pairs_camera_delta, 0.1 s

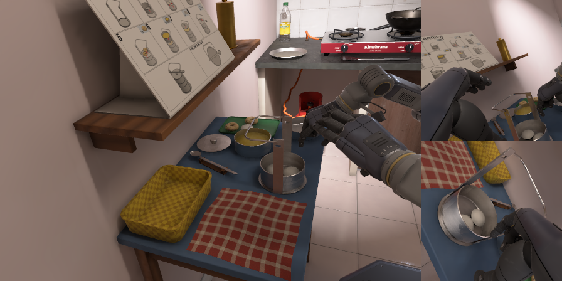R 309 8 905, -6 72 70, -99 4 -12, 38, tips 15 10 125, 15 83 125, 6 44 74, -10 40 66, -21 39 59. L 263 7 571, 2 17 99, 47 87 -15, 96, tips 15 12 123, 21 -106 124, 4 -106 125, -13 -107 122, -28 -104 102. Base. Camera 590, -10 -86 -50

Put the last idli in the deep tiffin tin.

R: position x=+12 y=-23 z=+48 rotation rx=-3.0 ry=+6.6 rz=+4.4 thumb thumb_x=+0 thumb_y=+0 thumb_z=+0 index index_x=+0 index_y=-1 index_z=+0 middle middle_x=+0 middle_y=+0 middle_z=+0 ring ring_x=+0 ring_y=+0 ring_z=+0 little little_x=+0 little_y=+0 little_z=+0 | L: position x=+0 y=+0 z=+0 rotation rx=+0.0 ry=+0.0 rz=+0.0
